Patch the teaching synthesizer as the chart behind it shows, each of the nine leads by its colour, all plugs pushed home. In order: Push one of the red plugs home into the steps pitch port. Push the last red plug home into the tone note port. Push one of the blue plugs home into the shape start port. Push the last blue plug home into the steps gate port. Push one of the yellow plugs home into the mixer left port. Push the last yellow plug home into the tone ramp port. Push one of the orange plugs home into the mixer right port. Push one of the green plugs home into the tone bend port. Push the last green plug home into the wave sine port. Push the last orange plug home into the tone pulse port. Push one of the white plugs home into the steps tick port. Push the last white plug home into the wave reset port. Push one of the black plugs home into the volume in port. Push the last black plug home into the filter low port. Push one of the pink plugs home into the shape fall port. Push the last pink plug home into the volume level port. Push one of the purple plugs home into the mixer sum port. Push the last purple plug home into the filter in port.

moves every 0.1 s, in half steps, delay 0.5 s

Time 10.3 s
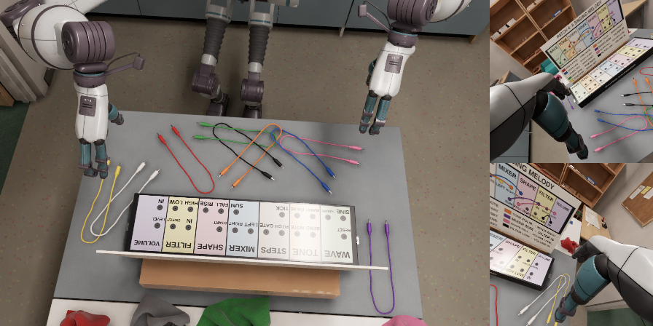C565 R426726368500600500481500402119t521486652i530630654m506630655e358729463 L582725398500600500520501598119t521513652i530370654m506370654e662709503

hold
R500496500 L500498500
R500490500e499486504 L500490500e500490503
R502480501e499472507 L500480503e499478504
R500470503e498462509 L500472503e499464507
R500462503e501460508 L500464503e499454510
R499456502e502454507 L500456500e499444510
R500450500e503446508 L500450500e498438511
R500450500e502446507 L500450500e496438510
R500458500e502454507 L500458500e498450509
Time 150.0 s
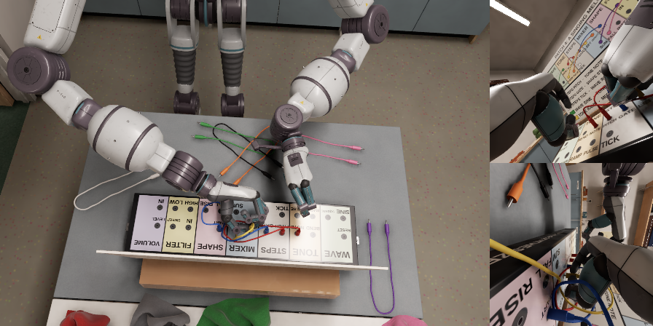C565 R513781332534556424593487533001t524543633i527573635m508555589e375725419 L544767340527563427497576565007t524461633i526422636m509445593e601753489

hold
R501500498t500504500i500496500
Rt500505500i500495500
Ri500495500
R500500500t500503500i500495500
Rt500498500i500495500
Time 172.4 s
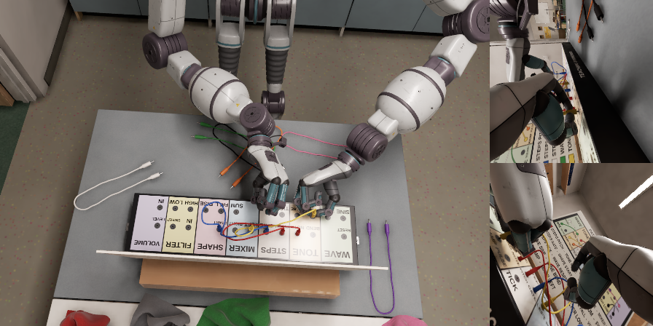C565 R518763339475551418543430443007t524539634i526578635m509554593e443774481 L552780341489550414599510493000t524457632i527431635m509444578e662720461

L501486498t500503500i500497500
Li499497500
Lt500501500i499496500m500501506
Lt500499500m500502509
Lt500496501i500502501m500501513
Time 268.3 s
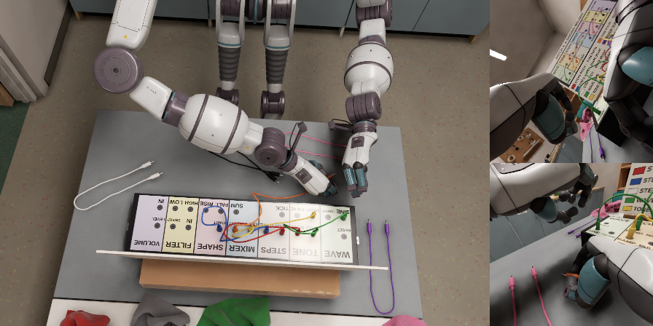C565 R572802379555578529548499412000t526542632i528568635m509554591e425724419 L583767352520556420544568558000t524454633i527429635m509446593e617769520

R499454502m500501498e488472487
R500456500i500497499
R500470503500498500500
R500484500
hold
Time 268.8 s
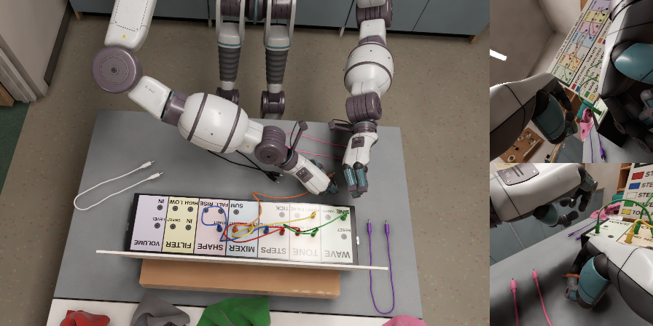C565 R572798378555579529548499412000t524542633i528568635m509554584e425723419 L583767352520556420544568558000t524454633i527429635m509446593e617769519

hold
R502500501
hold
hold
hold
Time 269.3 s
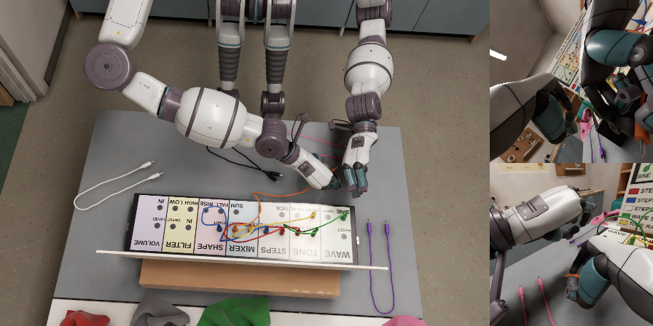C565 R572789379555579529548498412000t524542633i527568636m509555582e422718417 L583767352520556420544568558000t524454633i527429635m509446593e617769520

hold
R502500501
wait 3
R498498499497498503500t501504499i501496498 L502494501503502500500
R497496495496494507500m500501498 L503486505508504499500
R495490488492488512500t501505498i501495497 L508470509516506500500
R493486483488482519500t500506498i501494497m500501498 L509462514524510500500
R490482481485478524500m500500498 L510450516531512501500e631416448
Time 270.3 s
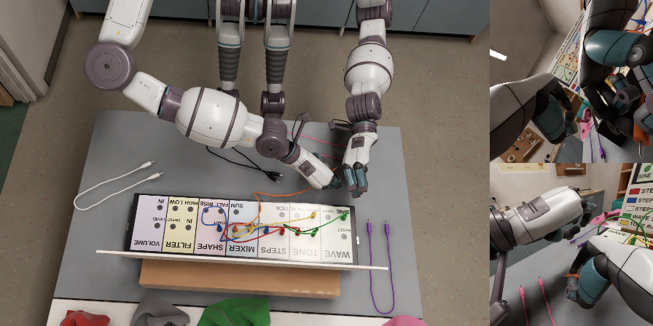C565 R573789379555579529548499412000t524542633i527568636m509555582e422718417 L583767352520556420544568558000t524454633i527429635m509446593e617769520

R492478479482478524500t501507497i501494497 L510444519536512502500e629402438
R489480479480476523500t501508497i501493497 L508440521537512503500e623390430
R487478481480476523500t501509496i501492496 L508440521539510505500
R489478479477476523500i502491495 L507440519541510504500
R489480482477476523500t501510495i502490494e530424475 L507440519541508504500
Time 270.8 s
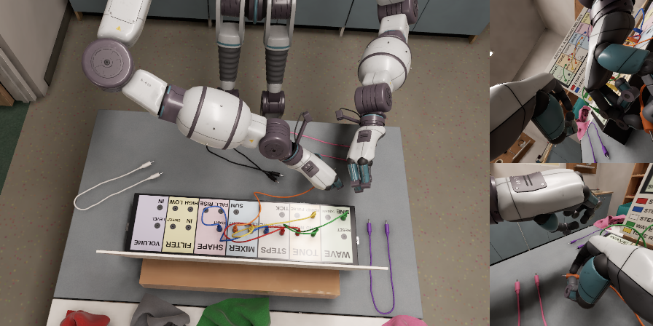C565 R571787376543586528557498418000t524542633i528568635m509556580e425708411 L584761355516566427548560564000t524454633i527429635m509446593e634761515

R489480482477476520500t501509496i502492496e528430480 L510440519540506506500
R489478482476476519500t501510495i502491495 L510440519539504507500
R488482484476476519500t501509496 L508442518540502509500
R488480484474476517500t501508496i501493496 L507442517540500509500
R486482482474478514500t500505498i500495498 L507448517536496508500
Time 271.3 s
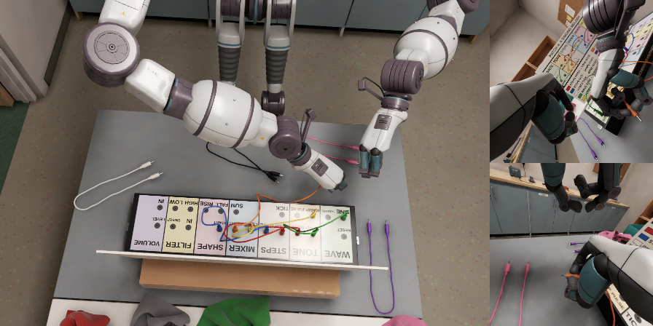C565 R566782370517597514575496435000t524542634i528567636m509555579e433684400 L586746362508589455554534577000t524454633i527429635m509446593e667729494

R486482482472478513500 L507456514532494506500
R485482484472478513500 L502470510523494504500
R485482484471476512500e496474499 L502478504513496503500
R485484484471476509500e490482502
R485484484471478509500e483490504 L500496500503498500500
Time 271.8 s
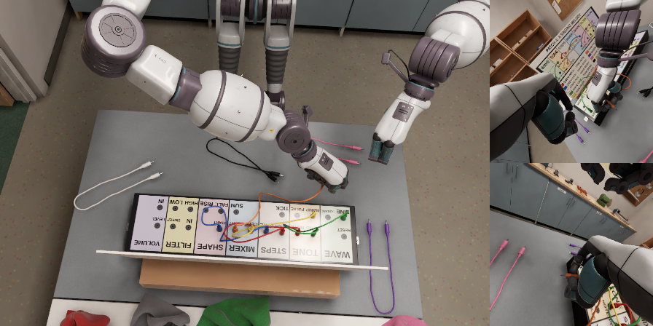C565 R562777364501600493588495454000t524542634i528568636m509555579e437671397 L588732369502599487553510584000t524454633i527429635m509446593e674711481

R482484484471478506500e478498504 L500500500
R482486484469478505500
R480486483469478505500
R482484481470476503500
R482486484470476500500
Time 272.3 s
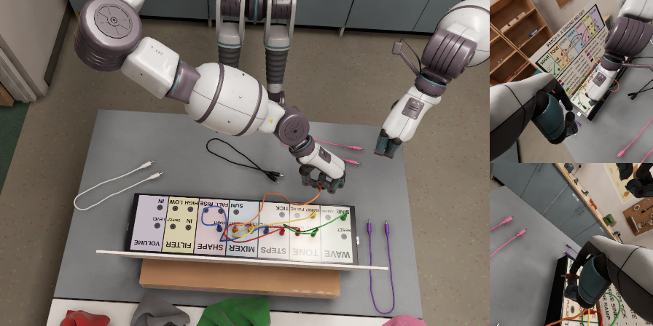C565 R558773359496595469596495473000t524542634i527568636m509555579e436666397 L589727371500600498550502587000t524454633i527429635m509446593e674709476

R481488486469478499500t501506497i501495497
R480488483469478499500t501507497i501494497
R479486479469478496500t501508496i501493496
R477488480470478495500t502509496i502492496
R479490482471478493500t502510495i502491495
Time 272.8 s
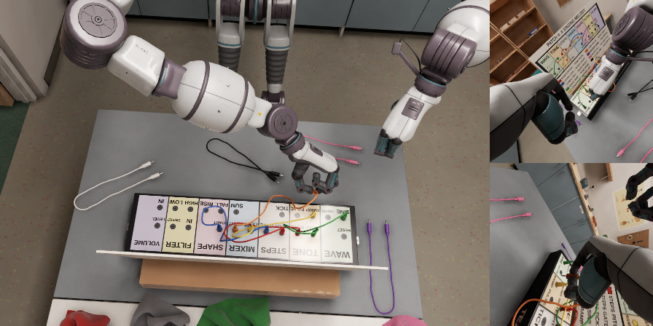C565 R554768353502582443600494495000t524542634i527568636m509555579e428667399 L589727371500600499550501587000t524454633i527429635m509446593e673709476

R482492481473480492500t502511495
R483502485477482493500t501511495
R486516488481486494500
R489528491486490495500
R494548495490494496500
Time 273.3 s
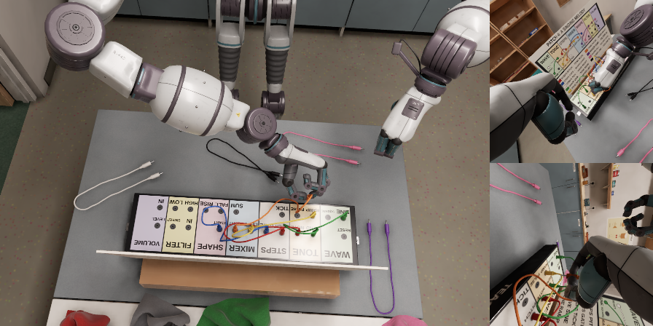C565 R549763347520561424598493520000t525542634i528567636m509555579e412681407 L589727371500600499550501587000t524454633i527429635m509446593e673710476

R497558497494496498500
R497554500t501509495
R500538500t501508496i501492496
R502520501t500505497i500495497
hold
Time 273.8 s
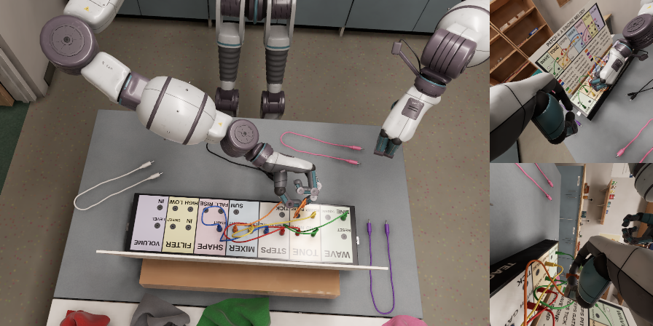C565 R547767344532548418594492532000t525543634i528567636m509555579e405699416 L589727371500600499550501587000t524454633i527429635m509446593e673710476

hold
Ri501496498
Rt501506498
R498500499 L498504499499500502500
R498500499503500500500 L498510496496502505500
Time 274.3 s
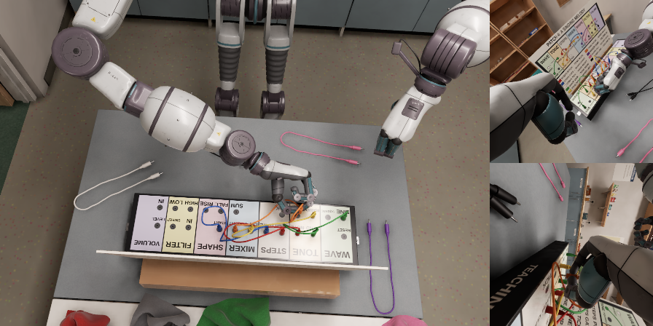C565 R547776344533547418594492533000t525542633i527567636m509555579e406709420 L589727371500600499550501587000t524454633i527429635m509446593e673709476

R497502497507500498500 L499524492489502506500
R498502496511500496500 L498538485481502507500
R498504496513500498500 L495550482473502506500
R500502497508500499500 L494558479468504503500
L494562479462502501500e480560562
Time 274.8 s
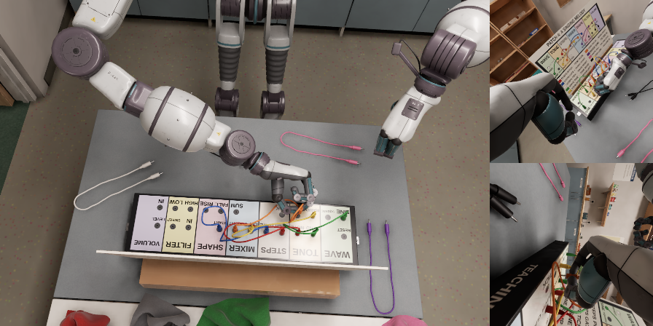C565 R546776344533548418594492533000t525542634i528568636m509555579e406708420 L588728371499600498550503587000t524454633i527429635m509446593e673710477

R500504500503500500500 L493566478460500500500
L492564479460498500500
L493560478460496500500
L493560481462494498500
L492558482464494498500
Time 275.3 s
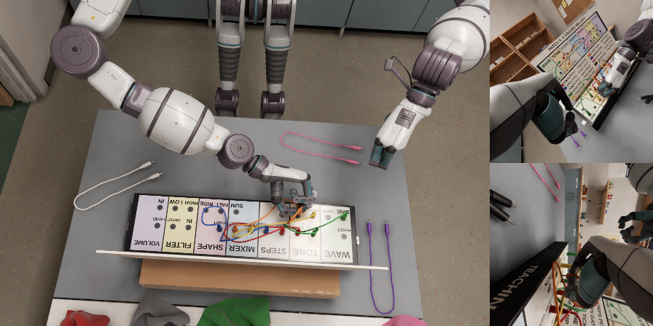C565 R546777343533553422594488532000t525542634i528568636m509555579e407706418 L587739365494597477552522583000t524454633i527429635m509446593e673716486

L490550484466492497500
L491544486468490494500
L491540489473488492500
L492536491474484490500
L491530492475482489500
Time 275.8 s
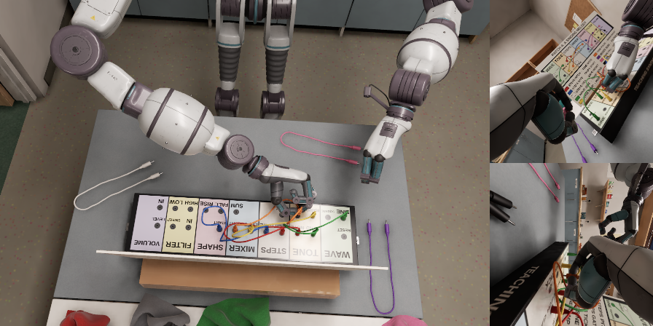C565 R546777343534554423594487532000t525542634i528568636m509555579e407705418 L585756357496582443549551571000t524454633i527429635m509446593e658741504

L491526492477482487500
L492518493478484489500
L493514496485488492500
L496508499494492495500
hold
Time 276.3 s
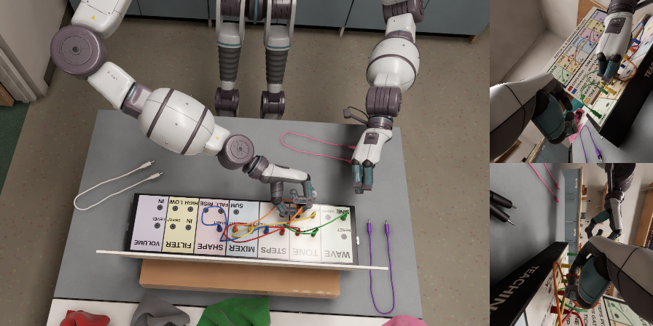C565 R546777343534554423594487532000t525542634i528568636m509555579e407705418 L584765353509566425545564562000t524454633i527429635m509446593e631763516

L500502500498500499500
hold
L500500500
R500498500500500503500
R500498503502500507500
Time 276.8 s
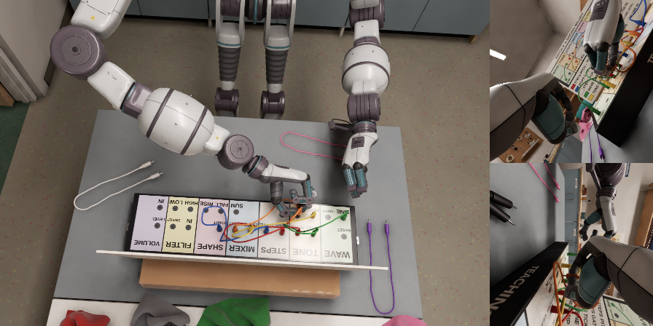C565 R546777343534554423594487532000t525542634i528568636m509555579e407705418 L583767352520557420544568559000t524454633i527429635m509446593e612772520

R500502503503500508500t501506497
R499510502505500507500
R499516502
R500516500t501505498
R500512500502500501500
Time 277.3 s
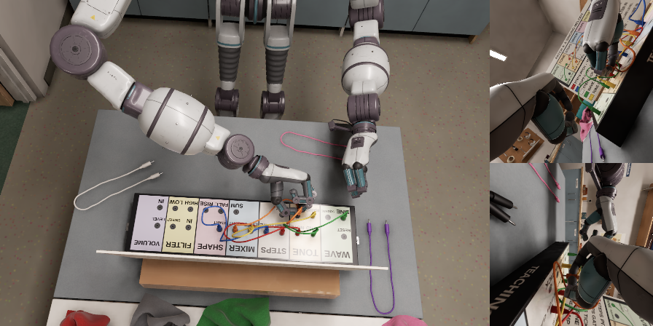C565 R546777343532555423594489532000t525542634i528568636m509555579e408702416 L583767352520556420544568558000t524454633i527429635m509446593e611772520

Rt501506497
Rt502507497i501494497
Ri501493496
Rt502508497i501492496
R500500500t503510496i502491495
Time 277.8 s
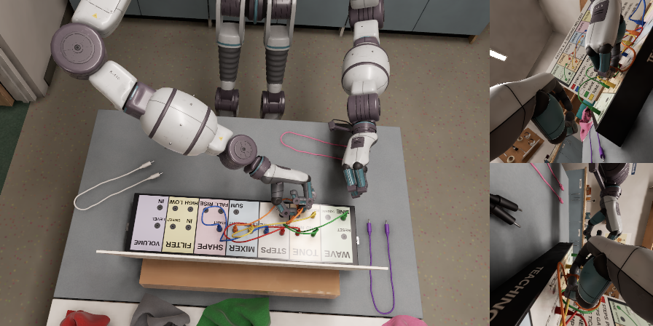C565 R546780344531557424594492532000t524542633i528568636m509555579e409700414 L583767352520556420544568558000t524454633i527429635m509446593e611772520

R501494498t503510495
hold
R503500497t501509496
R503508497t500506498i500494497
R501510498t500505498i500495497
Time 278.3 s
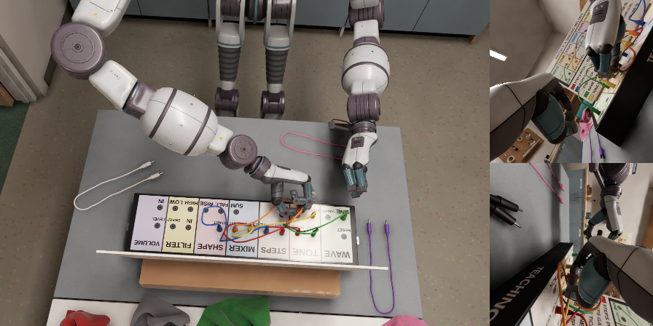C565 R546780344530558424595492532000t524543633i527568636m509555579e410699413 L583767352520556420544568558000t524454633i527429635m509446593e611772521

R500510500t501506498
Rt502507497i501493496
R502508501
Rt503508496i502491495
Rt502510496i502490495
